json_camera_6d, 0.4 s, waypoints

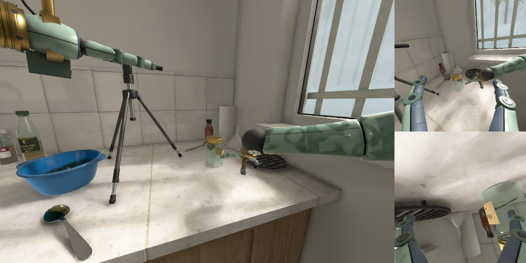R 153 108 485, 4 48 88, -98 -16 13, 83, tips 0 -62 88, 0 62 88. L -100 -104 198, 63 -10 77, 74 36 -56, 83, tips 0 50 96, 0 -49 97. Camera 1161, 0 -97 -23
{"right": {"position": [0.153, 0.108, 0.485], "rotation": [-0.204, 0.864, -0.461, -0.978, -0.163, 0.127], "gripper": 0.083, "thumb": [0.000, -0.062, 0.088], "index": [0.000, 0.062, 0.088]}, "left": {"position": [-0.100, -0.104, 0.198], "rotation": [0.220, -0.926, -0.307, 0.743, 0.363, -0.562], "gripper": 0.083, "thumb": [0.000, 0.050, 0.096], "index": [0.000, -0.049, 0.097]}}

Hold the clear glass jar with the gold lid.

{"right": {"position": [0.080, 0.100, 0.489], "rotation": [0.052, 0.991, -0.127, -0.987, 0.031, -0.157], "gripper": 0.083, "thumb": [0.000, -0.062, 0.089], "index": [0.000, 0.062, 0.089]}, "left": {"position": [-0.100, -0.104, 0.198], "rotation": [0.220, -0.926, -0.308, 0.743, 0.364, -0.562], "gripper": 0.083, "thumb": [0.000, 0.050, 0.096], "index": [0.000, -0.049, 0.097]}}
